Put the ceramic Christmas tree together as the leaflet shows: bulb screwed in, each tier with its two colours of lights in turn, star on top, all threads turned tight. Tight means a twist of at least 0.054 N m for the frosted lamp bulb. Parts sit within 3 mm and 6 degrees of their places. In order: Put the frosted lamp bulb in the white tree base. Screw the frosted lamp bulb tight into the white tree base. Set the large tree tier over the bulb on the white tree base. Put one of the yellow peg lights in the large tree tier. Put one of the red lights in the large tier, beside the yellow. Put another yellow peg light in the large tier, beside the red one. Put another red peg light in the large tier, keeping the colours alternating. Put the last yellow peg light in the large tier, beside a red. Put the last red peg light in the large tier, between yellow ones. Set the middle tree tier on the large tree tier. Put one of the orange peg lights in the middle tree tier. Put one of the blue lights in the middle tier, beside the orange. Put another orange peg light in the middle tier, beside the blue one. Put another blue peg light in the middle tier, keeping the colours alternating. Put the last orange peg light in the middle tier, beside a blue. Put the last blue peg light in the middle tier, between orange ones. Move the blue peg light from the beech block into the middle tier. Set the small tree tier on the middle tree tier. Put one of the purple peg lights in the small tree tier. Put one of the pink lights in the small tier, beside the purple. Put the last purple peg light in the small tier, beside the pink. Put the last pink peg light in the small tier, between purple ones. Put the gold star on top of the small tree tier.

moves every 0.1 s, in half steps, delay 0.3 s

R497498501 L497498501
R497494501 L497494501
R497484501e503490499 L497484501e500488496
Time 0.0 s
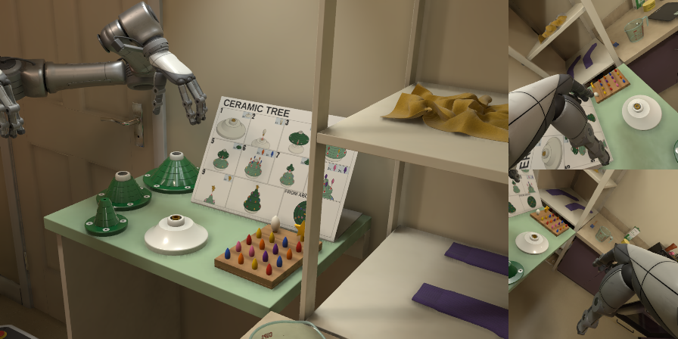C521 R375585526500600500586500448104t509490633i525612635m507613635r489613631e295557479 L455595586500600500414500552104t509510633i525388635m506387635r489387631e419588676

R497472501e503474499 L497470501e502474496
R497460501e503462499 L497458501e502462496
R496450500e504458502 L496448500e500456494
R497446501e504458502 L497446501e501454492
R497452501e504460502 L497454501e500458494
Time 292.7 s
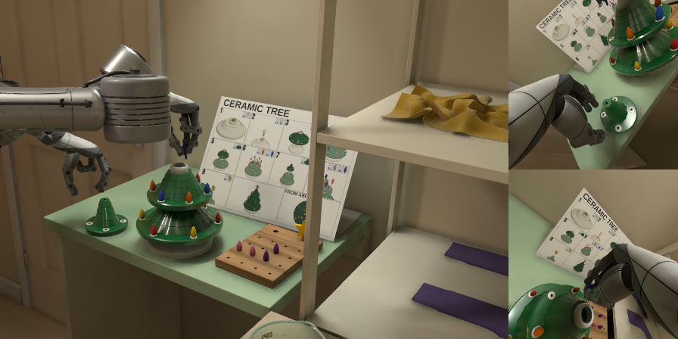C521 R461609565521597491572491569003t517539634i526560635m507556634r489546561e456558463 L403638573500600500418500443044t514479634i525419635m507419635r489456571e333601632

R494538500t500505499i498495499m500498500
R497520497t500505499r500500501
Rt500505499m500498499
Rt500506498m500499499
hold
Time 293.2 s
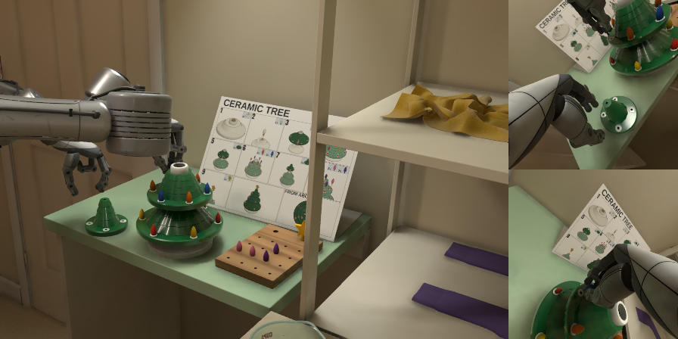C521 R453621568521597490572491569004t517538634i526560636m507556635r489546560e455566471 L403638573500600500418500443044t514479634i525419635m507419636r489456571e333601632

hold
hold
R501498498
hold
R499498497
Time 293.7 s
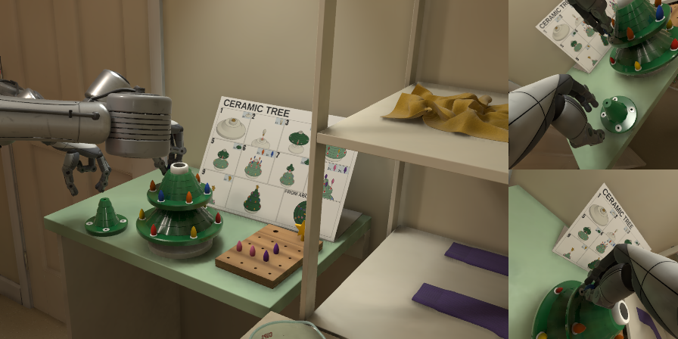C521 R453622568521597490572491569004t516538634i526560636m507556635r489546562e455567471 L403638573500600500418500443044t514479634i525419635m507419635r489456571e333601632

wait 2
R499498497501500503500
R499500497501500507500
R501502498504500512500
R503502497505500515500t500506499r500499501
R502500496504500512500t500506499
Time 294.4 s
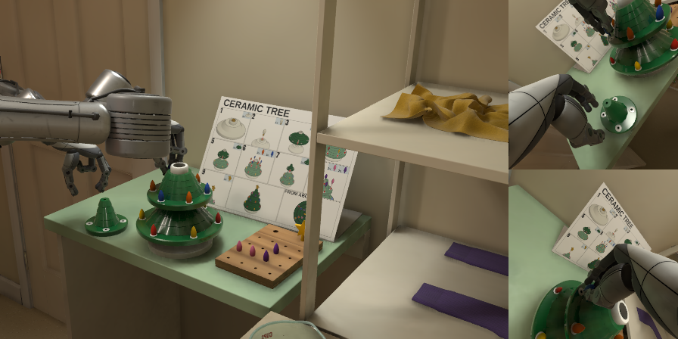C521 R454622568520597491572492569004t516538634i526560636m507556635r489546562e455567470 L403638573500600500418500443044t514479634i525419635m507419635r489456571e333601632

R500500496503500510500t500506498
Rt500506498
R498498499t500506498i499495498
Rt500506498
Rt500506498
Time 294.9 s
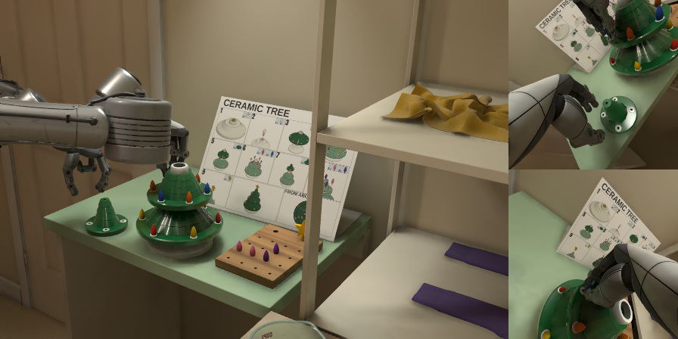C521 R454623567509599493572498569004t516538634i526560636m507556635r489545562e456567467 L403638573500600500418500443044t514479634i525419635m507419636r489456571e333601632

Rt500505498
R498498499t500505499
R500500500t500506499
R500504500t500506499
R498506499t500506498
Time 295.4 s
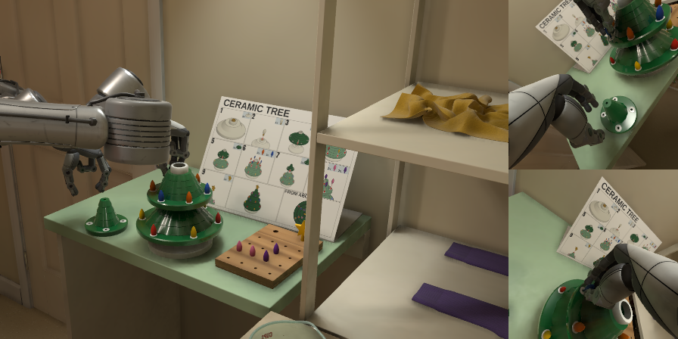C521 R454623567509599494572498569004t516538634i526560636m507556635r489545562e456567466 L403638573500600500418500443044t514479634i525419635m507419635r489456571e333601632

R496506498t500506498e500498506
R496506498t500506498
R498506499t500506498
R498508499t500505498
Rt500505499
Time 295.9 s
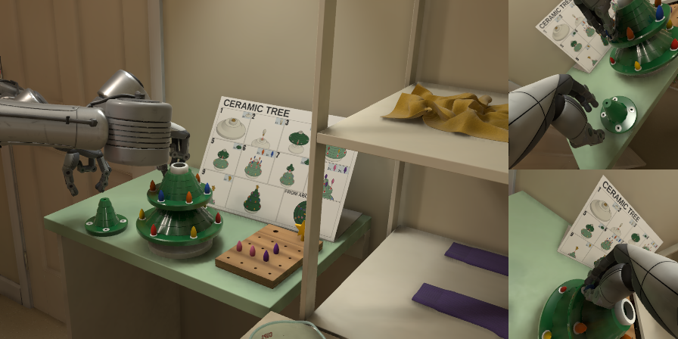C521 R454624568509599493572498569004t516538634i526560636m507556635r489545562e456567467 L403638573500600500418500443044t514479634i525419635m507419636r489456571e333601632

Rt500506499
Rt500506499
Rt500506498
Rt500506498
Rt500506498 Lt499507501i501490499m500496500r500500501
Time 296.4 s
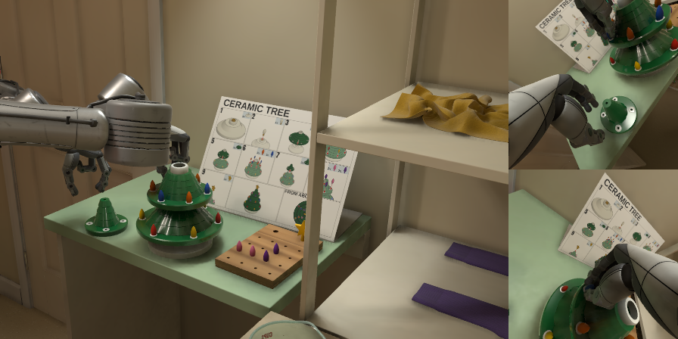C521 R454626568509599493572498569004t516538634i526560636m507556635r489545562e455568467 L403638573500600500418500443044t514479634i525419635m507419636r489456571e333601632

Rt500505498 Lt496526500i501473496m500484499r499499513
Rt500505498 Lt494544493i500455487m500458490r497475542
Rt500506499 Lt494548482i499452479m500452483r496426545
Rt500506499 Li498468482m500461481r498411523
Rt500506499 Lt498518486i499484488r502434497
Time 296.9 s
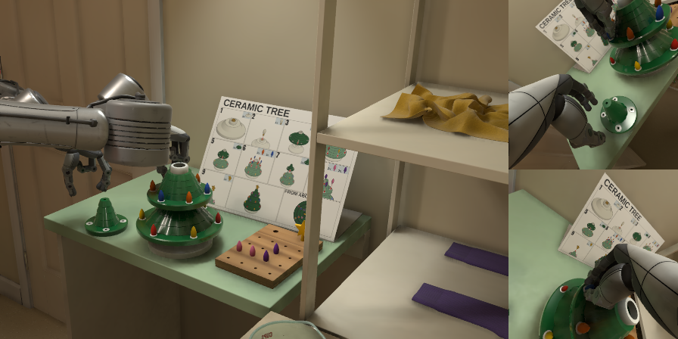C521 R454626568509599493572498569004t516538634i526560636m507556635r489545562e455568467 L403638573500600500418500443062t512489635i526407635m507413635r489457575e333601632

Rt500506498 Lm500490492r504473490
Rt500506498 Lr502486492
Rt500505498
Rt500504499i499497499 Li500502502m500501502r500499501
Rt500501500i500499500 Lt500496502i500505505m500504505r500505504
